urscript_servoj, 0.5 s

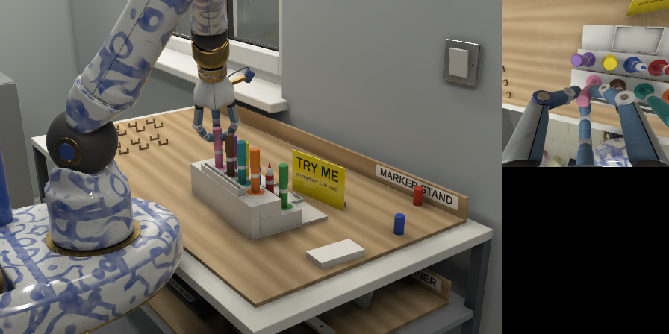R joints 48 32 83 126 138 -38 0, 425 181 164, 19 25 -95, -47 -83 -31, 14, tips 0 -16 146, 13 7 145, -13 7 145. Torso joints 585. Base. Camera -270 -960 612, 53 77 -37, 82 -57 -2
servoj([0.8367, 0.5575, 1.4491, 2.2051, 2.4141, -0.6680, -0.0003])
rq_move(229)
set_thumb([0.000, -0.016, 0.146])
set_index([0.013, 0.007, 0.145])
set_middle([-0.013, 0.007, 0.145])
set_torso([0.585])
set_base([0.000, 0.000, 0.0000])

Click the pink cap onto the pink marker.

servoj([0.8712, 0.5418, 1.4947, 2.1845, 2.4628, -0.7051, -0.0351])
rq_move(254)
set_thumb([0.000, -0.004, 0.140])
set_index([-0.003, -0.002, 0.136])
set_middle([0.003, 0.000, 0.136])
set_torso([0.583])
set_base([0.000, 0.000, 0.0001])
